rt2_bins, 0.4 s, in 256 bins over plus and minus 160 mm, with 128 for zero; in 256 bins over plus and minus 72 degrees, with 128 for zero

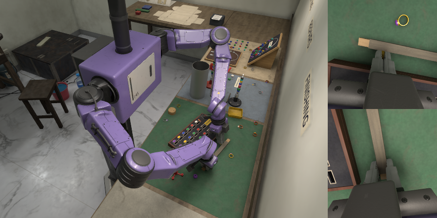R 475 -40 17, 6 25 -97, 97 -23 0, 19. L 492 122 31, 28 -6 -96, -21 -98 0, 5. Base. Camera 563 -606 930, -34 62 -70, 88 47 -1

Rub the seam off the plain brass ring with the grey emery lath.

0 128 128 128 128 128 128 255 123 109 128 127 124 128 255 128 128 128
